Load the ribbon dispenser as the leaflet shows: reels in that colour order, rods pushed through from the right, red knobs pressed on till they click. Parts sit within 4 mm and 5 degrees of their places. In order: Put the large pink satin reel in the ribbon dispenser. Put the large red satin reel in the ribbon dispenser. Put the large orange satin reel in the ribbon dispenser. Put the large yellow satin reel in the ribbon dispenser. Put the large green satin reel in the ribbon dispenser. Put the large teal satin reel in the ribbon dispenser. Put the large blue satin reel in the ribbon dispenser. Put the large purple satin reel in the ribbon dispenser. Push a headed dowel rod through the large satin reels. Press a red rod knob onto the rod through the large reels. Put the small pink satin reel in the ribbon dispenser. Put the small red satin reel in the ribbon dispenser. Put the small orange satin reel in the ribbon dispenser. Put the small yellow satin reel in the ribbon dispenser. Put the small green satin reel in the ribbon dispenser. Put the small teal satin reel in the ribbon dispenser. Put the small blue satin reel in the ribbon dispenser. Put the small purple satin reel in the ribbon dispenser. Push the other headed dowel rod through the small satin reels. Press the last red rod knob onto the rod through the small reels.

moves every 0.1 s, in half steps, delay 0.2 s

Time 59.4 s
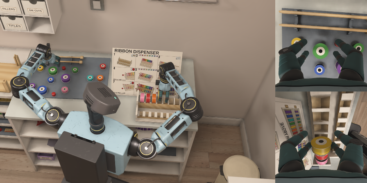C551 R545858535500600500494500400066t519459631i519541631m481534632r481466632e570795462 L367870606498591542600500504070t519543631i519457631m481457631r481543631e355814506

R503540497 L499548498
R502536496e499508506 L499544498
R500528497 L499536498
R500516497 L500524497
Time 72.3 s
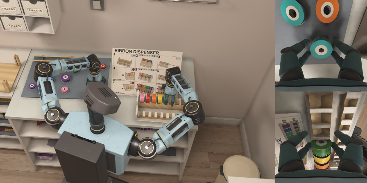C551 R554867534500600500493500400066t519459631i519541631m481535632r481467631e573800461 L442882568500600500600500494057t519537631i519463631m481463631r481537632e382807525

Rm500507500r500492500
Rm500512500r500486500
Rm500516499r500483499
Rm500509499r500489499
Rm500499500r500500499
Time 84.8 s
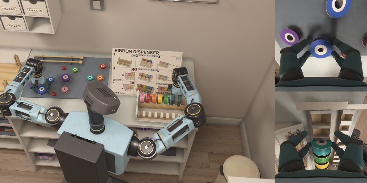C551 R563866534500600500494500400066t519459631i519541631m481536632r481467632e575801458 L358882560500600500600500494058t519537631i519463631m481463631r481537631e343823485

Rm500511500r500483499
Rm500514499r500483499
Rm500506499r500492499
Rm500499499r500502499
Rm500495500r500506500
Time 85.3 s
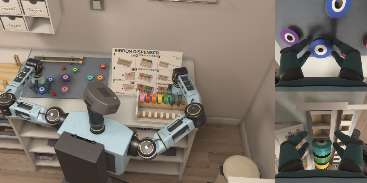C551 R564866534500600500494500400066t519459631i519541631m481544632r481454632e575801458 L358882560500600500600500494058t519537631i519463631m481463631r481537631e343823485

Rr500506500
Rm500497500
hold
hold
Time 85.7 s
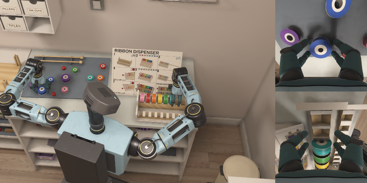C551 R564866534500600500494500400066t519459631i519541631m481543632r481457631e575801458 L358882560500600500600500494058t519537631i519463631m481463631r481537631e343823485

Lt500488500i500512500m500512500r500488500
hold
Lt500488499i500512500m500512500r500488500
Lt500497499i500505499m500505499r500496499
Lt499492498i500513497m500514497r500487497
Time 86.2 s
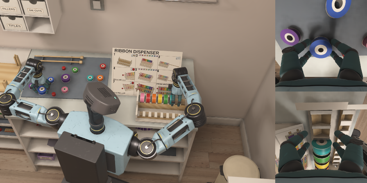C551 R564866534500600500494500400066t519459631i519541631m481542631r481458631e575801458 L358882560500600500600500494044t519530632i519470631m481469631r481531631e343823485

Lt499486496i500522493m500523493r500479494
R502494499 L500492497i500522493m500524492r500478493
R500482497 L500480497t500486496m500523493
R490466498501500502500 L510462497500500497500
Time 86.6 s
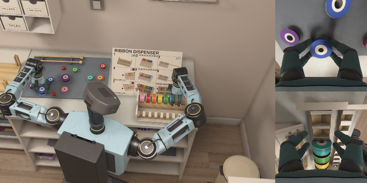C551 R564866534500600500494500400066t519459631i519541631m481542631r481458631e575801458 L358882560500600500600500494041t519528631i519471631m481471631r481529631e343823485

R473450499501500507500 L523446494499500496500
R446448503501502514500 L549438491498500488500
R414456505502504522500 L580440487498502481500
R387466507504504527500 L609446481497504474500
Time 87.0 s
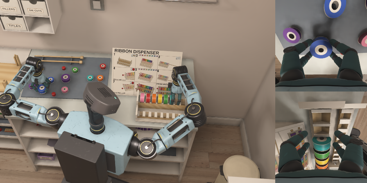C551 R562862534499600500494500400066t519459631i519541631m481542631r481458631e575800458 L359878560501600500600499493040t519528631i519472631m481471631r481529631e343822485

R370476508505506532500e485494517 L627452479495506468500
R359482507505506535500 L638456476493506467500
R354484508505506537500 L642458475494506464500
R353486509505506537500 L645458475494506464500
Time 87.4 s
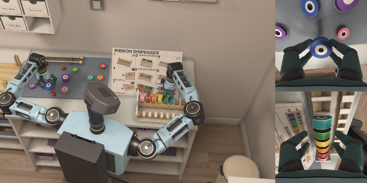C551 R547856535487599502491501400066t519459631i519541631m481542631r481458631e573798460 L374869558512599499599488492040t519528631i519472631m481471631r481528631e343822486

R351486508505506537500 L646458474495506463500
R353486509505506537500 L646460474495506463500
R351486508506506539500 L646460474495504463500
R351486508504508540500e475512533 L645460475494504461500
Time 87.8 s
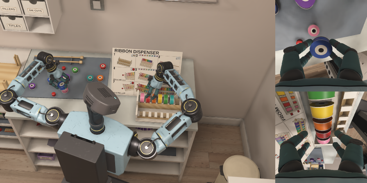C551 R524854537469595505488501401066t519459631i519541631m481542631r481458631e570799463 L396863554530595496595470489040t519528631i519472631m481471631r481528631e345820489

R351488508504508540500 L645460475492506462500
R354486508505506537500 L645460475494506461500e526480541
R360488508506506536500 L648460475495506463500e528476544
R377488507505506532500 L648460475495504463500e529476546
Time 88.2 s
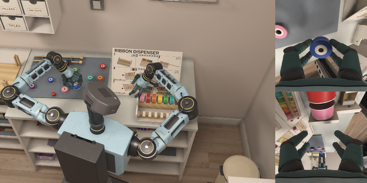C551 R500851539451587509484501401066t519459631i519541631m481542631r481458631e566800469 L419857551547588492587452488040t519528631i519472631m481471631r481528631e347818495

R403492504504506527500 L646460474495504463500e534478547
R436494501 L640462476495504465500e538480549
R463496499 L633468477496504470500e545476551
L620476477497502477500e545478549
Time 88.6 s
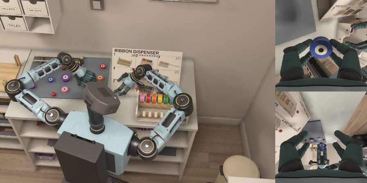C551 R480850541438578512481500402066t519459631i519541631m481542631r481458631e561802474 L441851548562577488576437487040t519528631i519472631m481471631r481528631e352814502

L604484479
R500498497501500502500 L584492480500500490500
L561496483
L540498488
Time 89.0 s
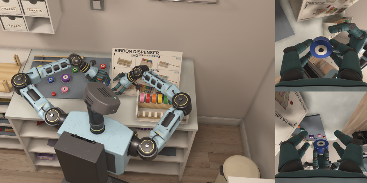C551 R475849541435575513480500402066t519459631i519541631m481542631r481458631e560803475 L461846544571569485567427487040t519528631i519472631m481471631r481528631e358811510

L522498492
hold
hold
hold
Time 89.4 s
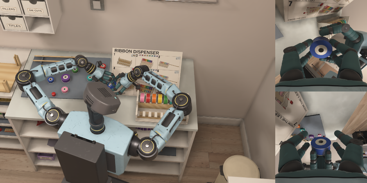C551 R475849541435574513480500402066t519459631i519541631m481542631r481458631e560803475 L469846543573567485566426487040t519528631i519472631m481471631r481528631e362809513

hold
Rm500488500r500512500
hold
hold
Rm500494499r500509499
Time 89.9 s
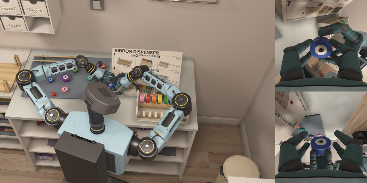C551 R475849541435574513480500402066t519459631i519541631m481540632r481460631e560803475 L469846543573567485565425487040t519528631i519472631m481471631r481528631e362809513

Rm500490498r500514498
Rm500487498r500516498
Rm500484497
Rr500516497
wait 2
Lt500493499i500511498m500512498r500489498
Lt500499500i500499500m500499500r500499500
Lt500502500i500498500m500498500r500502500
Lt500504500i500496500m500496500r500504500
Lt500511500i500490500m500491500r500510500
Lt499516500i500486500m500486500r500515500
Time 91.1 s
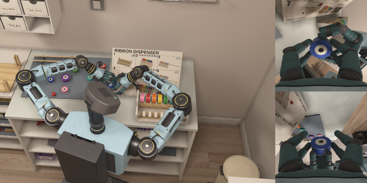C551 R475849541435574513480500402066t519459631i519541631m481534631r481466632e560803475 L469846543573567485565425487044t519530631i519469631m481469631r481530631e362809513

Lt499511500i500490500m500490500r500511500
Lt499504500m500495500r500506500
Lr500501500
hold
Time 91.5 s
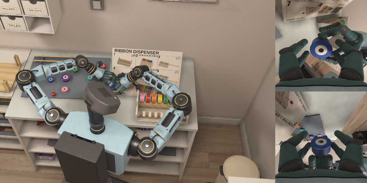C551 R475849541435574513480500402066t519459631i519541631m481534631r481466632e560803475 L469846543573567485565425487069t519544631i519458631m481457631r481543631e362809513

L497494500
L490488500
R505498496 L473476504501500502500
R512498496500500497500 L454466509503498503500
R533498493499498493500 L432468522505496509500
R562496493499498486500 L415482535510494515500
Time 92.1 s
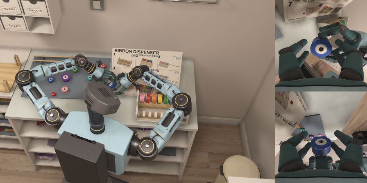C551 R475849541435574513480500402066t519459631i519541631m481534631r481466632e561803475 L468845543573567485565426487069t518543631i519457631m481457631r481543631e361809512

R593494491496496480500 L402504551515492524500
R619492488497494474500 L393522562520488530500
R636490487496494470500 L386536569522486536500
R645488485495494468500 L383542572524484539500
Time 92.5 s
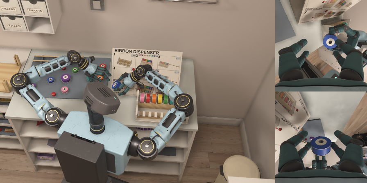C551 R483849540439578512481501402066t519459631i519541631m481534631r481466632e563802472 L456841548569572490570430485069t518543631i519457631m481457631r481543631e357810508

R649488484495494468500 L382544573526484541500
R649490484493494467500 L380546575526484541500
R651490485495494465500e518480468 L381546576526484541500
R651490485495494465500 L381546576526484541500e493500488
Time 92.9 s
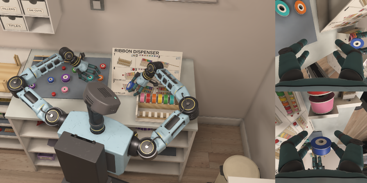C551 R504848539451587509484501401066t519459631i519541631m481534631r481466632e568800466 L438847560555584504583446484069t518543631i519457631m481457631r481543631e353812504

R649490484495494465500 L381548576526484541500
R649490484495494465500 L382546573526484541500
R649490484495494465500 L382548573526484541500
R651490485495494465500 L382548573526484541500
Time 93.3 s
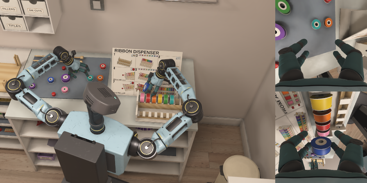C551 R528847537467594506487502401066t519459631i519541631m481534631r481466632e572797461 L419855572536591519593467485069t518543631i519457631m481457631r481543631e352813502

R648492485495494465500 L391548568523486538500
R644494483495494465500 L406548559522488534500
R629502485496494470500e504494492 L430544544516490526500
R605512487495496475500 L456538525511494517500
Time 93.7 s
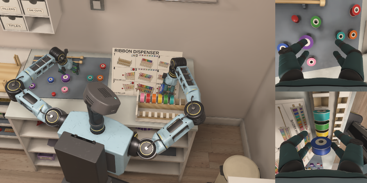C551 R551845535484599503491501400066t519459631i519541631m481534631r481466632e573796458 L401863584515593533599488490069t518543631i519457631m481457631r481543631e351815501

R572526490498496481500 L477526513
R542540494498498488500 L491516505
R520550496
R507554496
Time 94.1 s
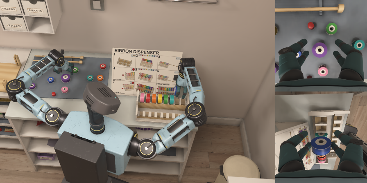C551 R569847533497600500494500400066t519459631i519541631m481534631r481466632e574796456 L391869590503592539600499494069t518543631i519457631m481457631r481543631e351816501

R502550496
R500538497
R500526497
hold
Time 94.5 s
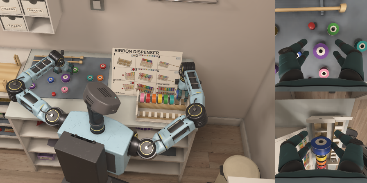C551 R572855533500600500494500400066t519459631i519541631m481534631r481466632e575799456 L391870590503592540600500494069t518543631i519457631m481457631r481543631e351816501

hold
hold
hold
R500510497 L499512498
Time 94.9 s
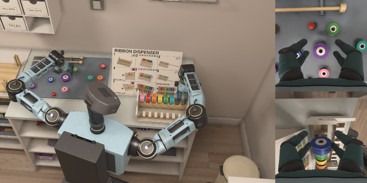C551 R572858533500600500494500400066t519459631i519541631m481534631r481466632e576800456 L391870590503592540600500494069t518543631i519457631m481457631r481543631e351816501

R500522497 L497526497501500502500
R500536500 L497542497
R500542500 L499548496
R500538500 L500546497
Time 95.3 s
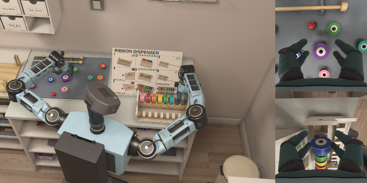C551 R572860533500600500494500400066t519459631i519541631m481534631r481466632e576801456 L391872590502591540600500494069t518543631i519457631m481457631r481543631e351816502

R502530499 L500538497
R500518497
L500512497
hold
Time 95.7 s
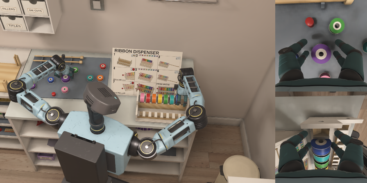C551 R572866533500600500494500400066t519459631i519541631m481534631r481466632e576803457 L391879590502591540600501494069t518543631i519457631m481457631r481543631e351817502

hold
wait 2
Rm500511500r500490500
Rm500516499r500485499
Rm500517499r500483499
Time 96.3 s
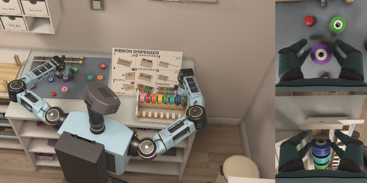C551 R572867533500600500494500400066t519459631i519541631m481534631r481466632e577803457 L391881590502591541600500494069t518543631i519457631m481457631r481543631e352817502

Rm500508499r500492499
Rm500498500r500502500
Rm500494500r500506500
Rm500494500r500506500
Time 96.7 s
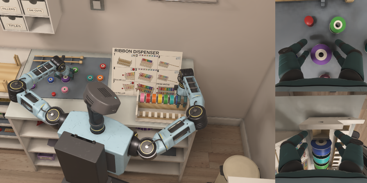C551 R572867533500600500494500400066t519459631i519541631m481549631r481452631e577803457 L391881590502591541600500494069t518543631i519457631m481457631r481543631e352817502

Rm500496500
hold
hold
Lm500509500r500491500
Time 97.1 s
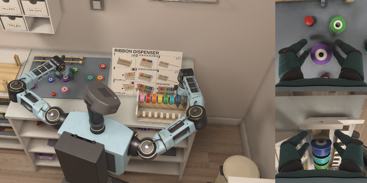C551 R572867533500600500494500400066t519459631i519541631m481542631r481458631e577803457 L391881590502591541600500494069t518543631i519457631m481457631r481543631e352817502

hold
Lm500509500r500491500
Lm500508500r500492500
Lm500508500r500492500
Lm500509499r500492499
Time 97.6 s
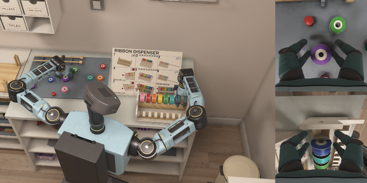C551 R572867533500600500494500400066t519459631i519541631m481542631r481458631e577803457 L391881590502591541600500494069t518543631i519457631m481465631r481535631e352817502

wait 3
R500488497 L499488498
R497474500 L500474497
R484456503501500504500 L512456493500502497500
R464444506502502509500 L528442487501502492500
R435446512503504516500 L554438477500504484500
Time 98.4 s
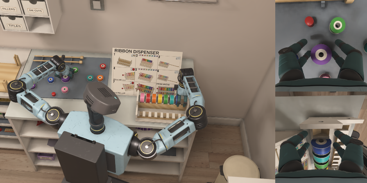C551 R572865533500600500494500400066t519459631i519541631m481542631r481458631e576803457 L391879590502591541600500494069t518543631i519457631m481466631r481535631e351817502

R407452519503504523500e482484520 L578442470499506477500
R384460522504506530500e481488524 L601448459497510471500
R371468525505506535500e479492528 L615454455496512467500
R365472527505506537500 L624456450497512464500
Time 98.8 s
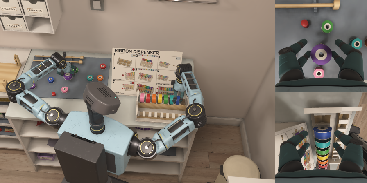C551 R563857535493600501492501400066t519459631i519541631m481542631r481458631e575800458 L397871587509591541600494493069t518543631i519457631m481466631r481535631e351816501

R361474528505506537500 L628456448498512463500
R361474528505506537500 L630456448498512463500
R359474527505506537500 L630458448498512463500e513486516
R359474527505506537500 L630458448497512461500e516484520
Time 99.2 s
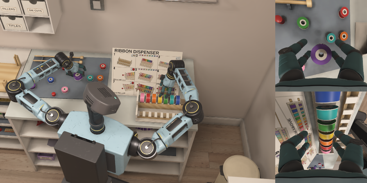C551 R543853540476597504489501401066t519459631i519541631m481542631r481458631e572799462 L416864581527588539596477487069t518543631i519457631m481466631r481535631e351816501

R358474528506506539500 L630460448497512461500e518482522
R359474530506506539500 L630460448497512461500
R361476528506508539500 L630460448497512461500
R365476527505508537500 L630460448497512461500
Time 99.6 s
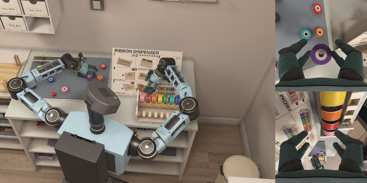C551 R520849545458590507486501401066t519459631i519541631m481542631r481458631e568800467 L437857573545582536589458482069t518543631i519457631m481466631r481535631e353814504

R374478526505506535500 L630460448498512463500
R397480519506506529500 L630460448498512463500
R423486514503504523500 L628462448498512463500e542482538
R454490507 L621466453498512468500
